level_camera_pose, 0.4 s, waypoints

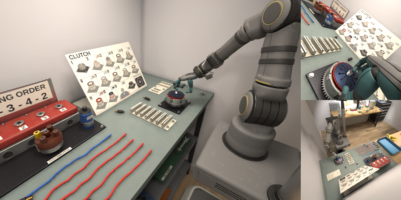R 175 370 713, -15 98 -10, -95 -11 30, 26, tips 13 13 91, 13 66 92, 5 37 62. Base. Camera 452, 2 51 86, 100 -3 0
R544592428485598490405489530026t500500500i500500500m500500500 B500500500

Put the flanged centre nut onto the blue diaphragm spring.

R544584428485598490405489530026i500501500
